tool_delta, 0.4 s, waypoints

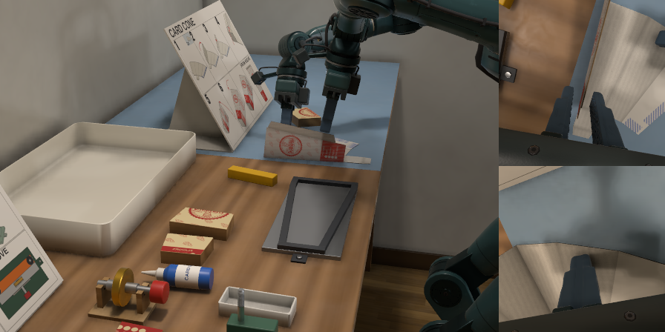R 83 522 1473, -11 91 -41, 22 42 88, 0. L 162 450 1348, -18 98 3, 15 0 99, 21. Base. Camera 1317, 0 37 93, 100 -1 0

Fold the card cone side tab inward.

R499501504500499500500 L499502510498501500501 B500500500
